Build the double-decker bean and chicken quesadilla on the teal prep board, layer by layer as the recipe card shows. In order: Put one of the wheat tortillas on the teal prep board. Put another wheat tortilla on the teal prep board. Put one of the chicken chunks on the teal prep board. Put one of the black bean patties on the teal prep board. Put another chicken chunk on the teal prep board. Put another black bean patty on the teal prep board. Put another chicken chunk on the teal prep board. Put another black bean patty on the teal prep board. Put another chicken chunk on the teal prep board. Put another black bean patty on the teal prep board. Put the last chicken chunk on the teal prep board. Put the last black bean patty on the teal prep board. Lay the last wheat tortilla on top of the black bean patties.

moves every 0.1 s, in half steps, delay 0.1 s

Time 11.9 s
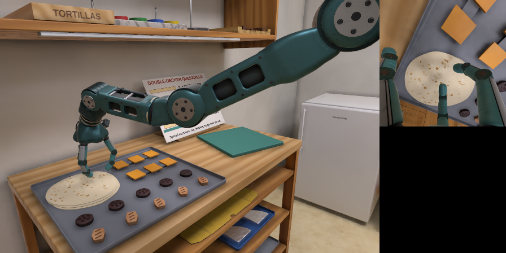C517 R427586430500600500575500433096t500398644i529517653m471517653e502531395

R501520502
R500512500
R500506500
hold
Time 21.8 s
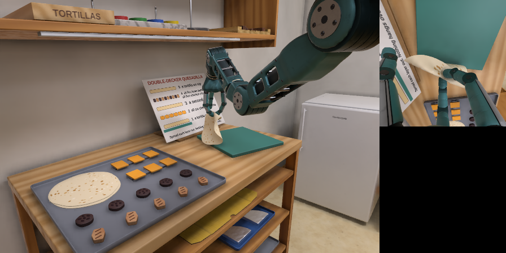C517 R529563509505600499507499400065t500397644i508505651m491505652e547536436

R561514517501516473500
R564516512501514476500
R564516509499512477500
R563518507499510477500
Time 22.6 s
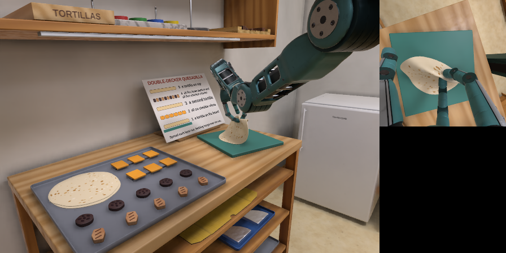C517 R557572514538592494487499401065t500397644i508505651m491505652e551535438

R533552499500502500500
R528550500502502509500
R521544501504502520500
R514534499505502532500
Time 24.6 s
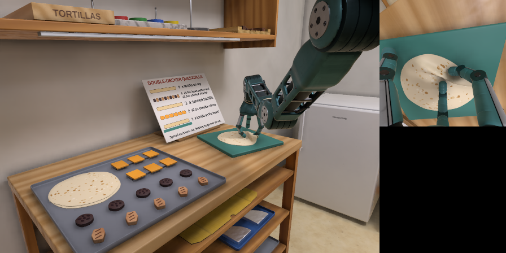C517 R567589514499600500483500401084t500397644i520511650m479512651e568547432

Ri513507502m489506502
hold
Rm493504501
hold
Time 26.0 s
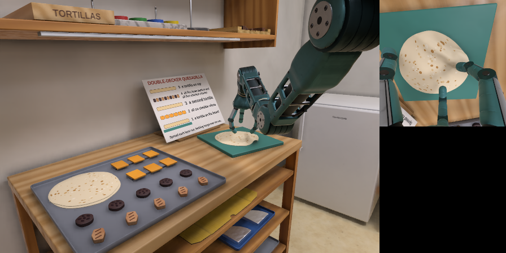C517 R556580505499600501491501400105t500397644i534520653m465520652e563551428

R420502434498482501500
R420502434498480501500
R418500433497478500500
R420500431497478500500
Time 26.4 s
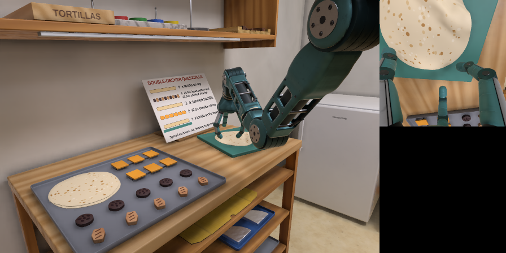C517 R538580491500600501505501400105t500398644i534520653m465520652e556557419

R418500433498478501500
R420500434500478500500
R420500434500476500500
R420500434498476501500
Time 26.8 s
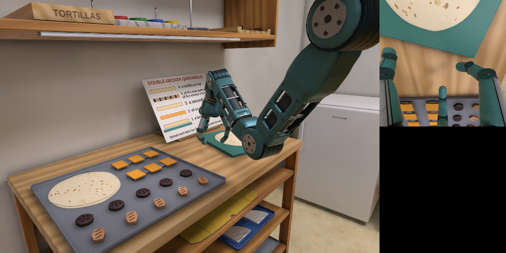C517 R520580476500600500522500402105t500398644i534520653m465520652e550560410

R420500431498474501500
R420500431498474501500
R420500434498474501500
R421502436500472500500
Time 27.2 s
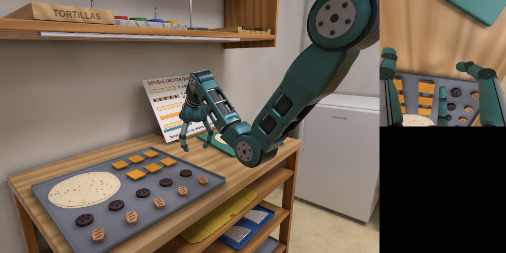C517 R502580461500600500541500409105t500398644i534520653m465520652e543562404

R426508439500472500500
R450520458498478501500
R475530479498486501500
R491524492498492501500
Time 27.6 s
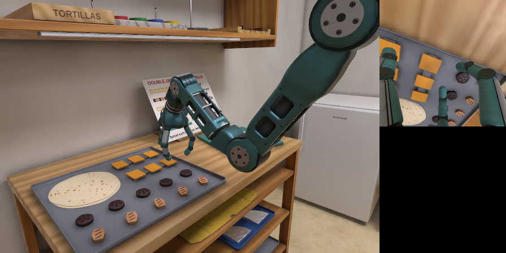C517 R487583449500600500558500418105t500398644i534520653m465520652e538562398

hold
R501502502
hold
hold
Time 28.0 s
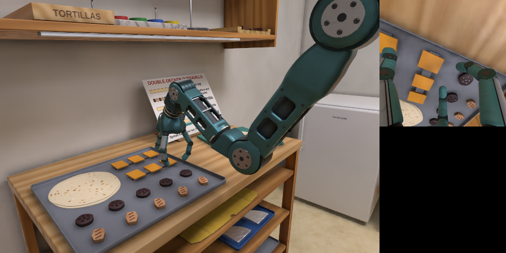C517 R486586448500600500561500420105t500398644i534520653m465520652e539563397

hold
R500500500t500517507i492495502m507496502
Ri493496502
Rt500517506i492496502m507496503
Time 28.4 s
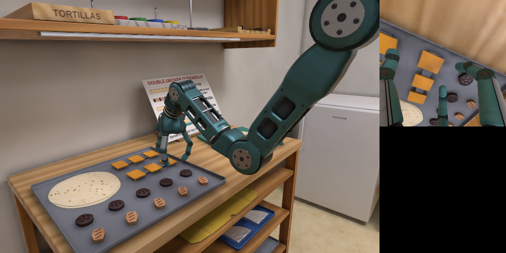C517 R486586448500600500561500420094t500407648i531518654m468519654e539563397

Rt500516503i490494500m509495501
Rt500514501i489494499m510494499
Rt500508500i488493498m512493498
Rt500502500i491495498m511493498
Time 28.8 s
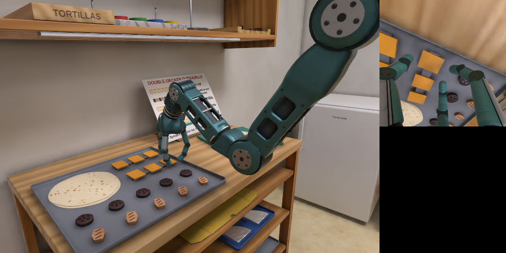C517 R486586448500600500561500420064t500427652i520511654m478513655e539563397

hold
hold
Rm502499499
hold
hold
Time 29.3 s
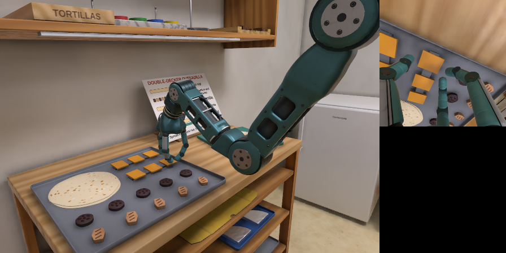C517 R486586448500600500561500420051t500428653i513507653m488507652e539563397

hold
hold
R500502500
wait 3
R501514502t500497500
R501528504500502500500
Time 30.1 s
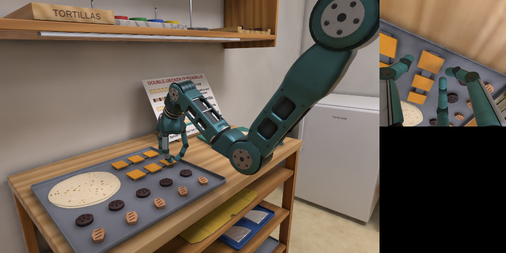C517 R486586448500600500561500420051t500428653i513507653m488507652e539563397

R498528510
R495520512
R496510508
hold
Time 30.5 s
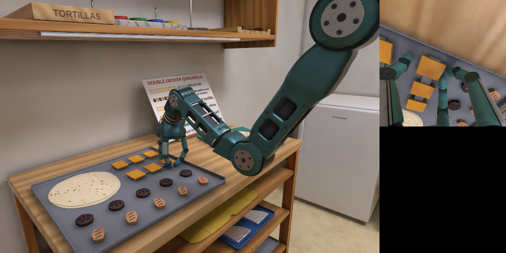C517 R485591449500600499560500420053t500425652i513507653m488507652e540563397

hold
R499500498i499499500
Rt500509501
Rt500510502
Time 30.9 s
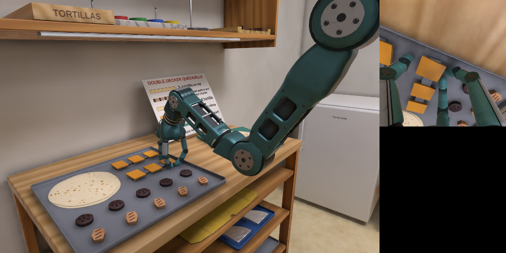C517 R485592450500600500560500420052t500425652i512507653m488507652e540563397

Rt500510502
Rt500507500i501500499
Rt500505500i501500500
Rt500504499
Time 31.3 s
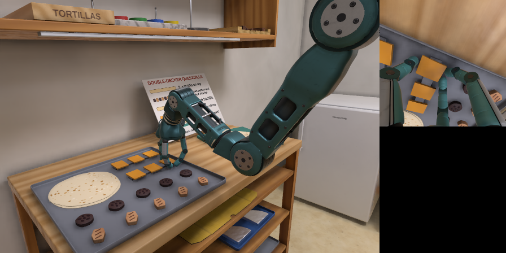C517 R485592450500600500560500420044t500436654i512507652m488507652e540563397

Rt500504499
Rt500504499
Rt500506499
Rt500506499
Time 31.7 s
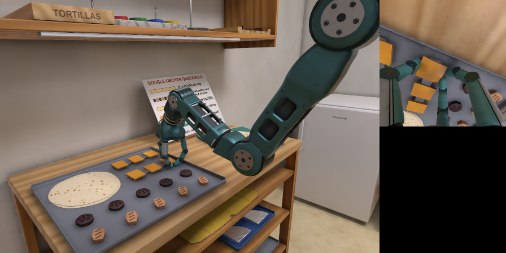C517 R485592450500600500560500420041t500442653i512507653m488507652e540563397

Rt500504499
Rt500501500
hold
R500496500
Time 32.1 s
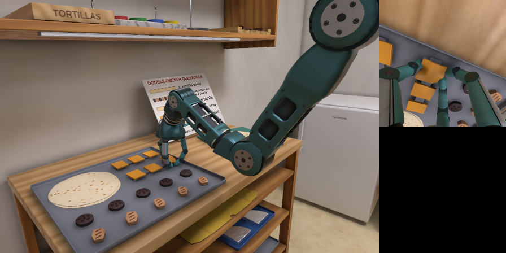C517 R485592450500600500560500420038t500447652i512507652m488507652e540563397

R500478500500502500500
R503458503500506500500
R517446512500514500500
R535446523500524500500
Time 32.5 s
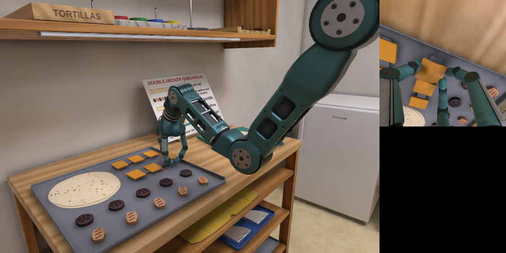C517 R485587450500600500558500419038t500446652i513507653m488507652e539562398

R552466535500530500500
R566488542499534498500
R573498544499536498500
R574500545502536499500
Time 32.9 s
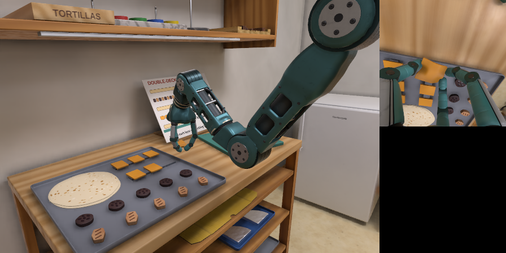C517 R496579457499600500539500408038t500446652i513507653m488507652e540561402

R575500547502536499500
R572500547500536500500
R572500547499536498500
R572500547500536497500
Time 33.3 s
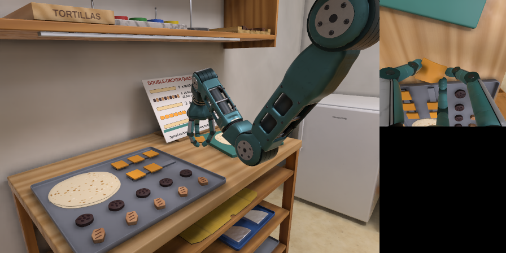C517 R512579467499600500513500401038t500446652i513507653m488507652e546561406

R571500545502536499500
R570500544502536499500
R570500544502536499500
R570500544500536500500
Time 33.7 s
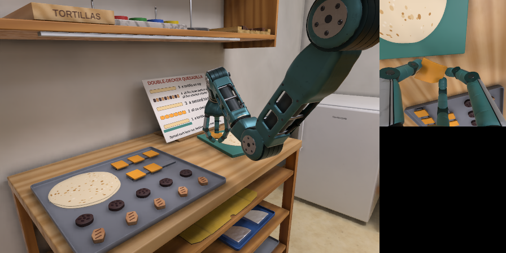C517 R528580477500600500485500401038t500446652i513507653m488507652e550560411

R570500544500536500500
R568500545500536497500
R567502543502536499500
R562506540500534500500
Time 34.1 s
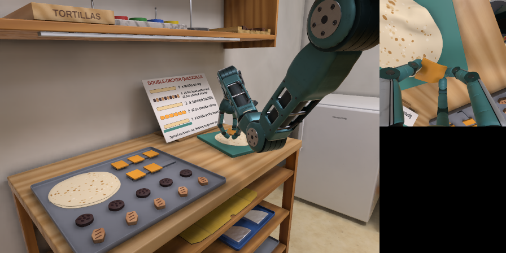C517 R544580486500600500458500409038t500446652i513507653m488507652e555557418

R545516530500524500500
R529528520502514499500
R515536509502508499500
R507536502
